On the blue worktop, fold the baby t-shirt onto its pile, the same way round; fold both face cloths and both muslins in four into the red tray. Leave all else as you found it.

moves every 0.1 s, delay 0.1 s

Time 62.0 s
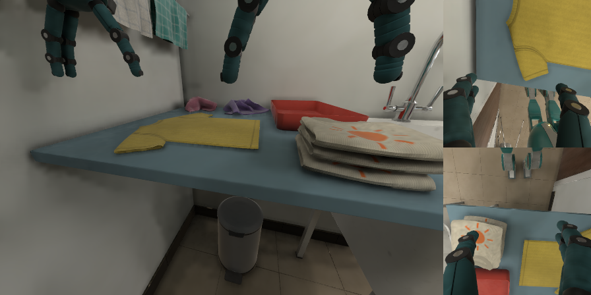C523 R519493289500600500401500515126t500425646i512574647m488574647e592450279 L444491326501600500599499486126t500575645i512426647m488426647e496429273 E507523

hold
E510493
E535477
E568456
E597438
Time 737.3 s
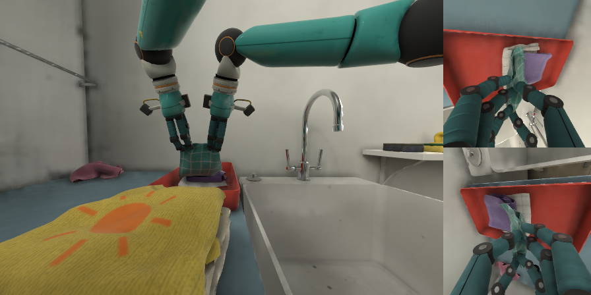C503 R495502353483589542493542409000t500499643i512515644m488507650e572462297 L475503353520589541499458591001t500507646i512483645m488494649e500450264 E497503

R499512486495499500500 L499513486495500500500e501495497
R499513487496500500500 L498513487496500500500e501495497
R499515487496500500500 L499514487496501500500e501495497
R500515488497500500500 L499514488e501495497
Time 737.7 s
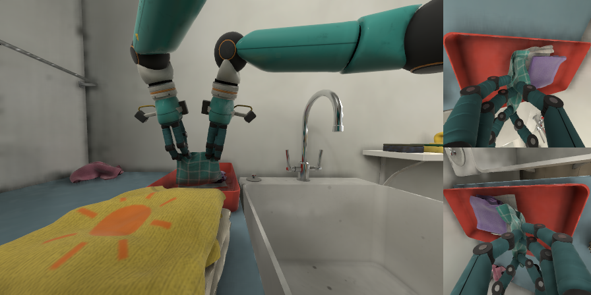C503 R494508347482591537494536407000t500499643i512515644m488507650e573465297 L475510347520591535499464593001t500507646i512483645m488494649e501448262 E497503

R500515489498500500500 L500515489498500500500e502497497
R500516489498499500500 L500516490498500500500e502499498
R500517491498499500500 L500517491498500501500e501500499
R500517493498500500500 L500517493498500501500e501501500
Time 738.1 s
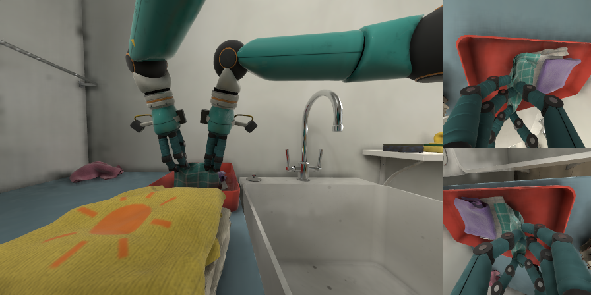C503 R494515342482593533494533406000t500499643i512515644m488507650e575468296 L475516342520592532500467594001t500507646i512483645m488494649e501447261 E497503

R500518494 L500518495e500502501
R500515496 L499515497
R500510498 L500510498
R500505499
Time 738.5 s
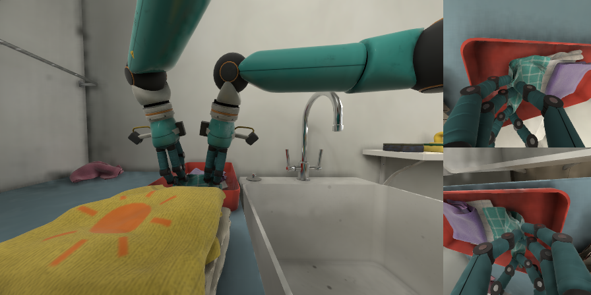C503 R494521340482593532494532405000t500499643i512515644m488507650e576471297 L475523340520593531500468595001t500507646i512483645m488494649e502448261 E497503

L500502500
hold
R500500500
L500500499
R500500497498500500500 L499500497498500500500
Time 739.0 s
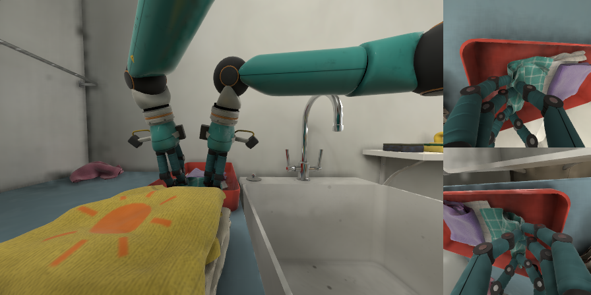C503 R494522340482593532494532405000t500499643i512515644m488507650e576471297 L475524340519593531500468595001t500507646i512483645m488494649e502449261 E497503

R499500495496500500500 L499500495496500500500
R499500493494499500500 L499500493494501500500
R499501491493499500500 L499501491493501500500
R499502492494500500500 L499502492494500500500
